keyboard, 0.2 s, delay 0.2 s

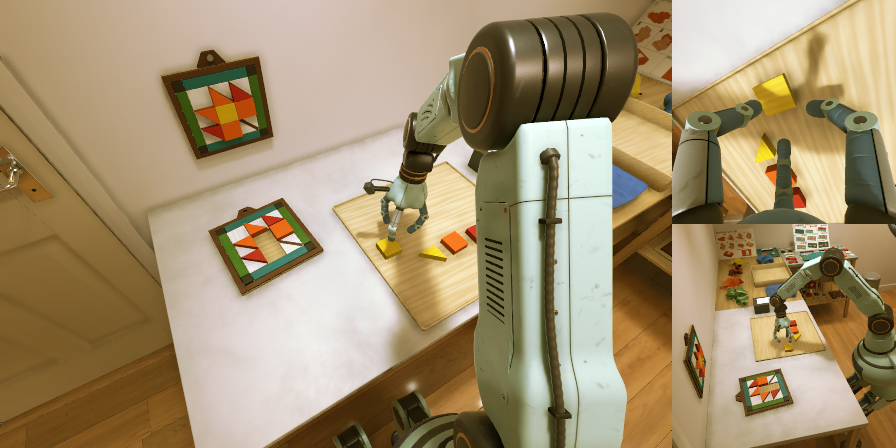R 153 596 487, -9 98 -16, 46 18 87, 56, tips 0 -36 147, 31 18 146, -31 18 146. Base. Camera 664, 0 77 64, 100 0 0

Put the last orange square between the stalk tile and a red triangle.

> d54 f2 s4 k1 e11 j1
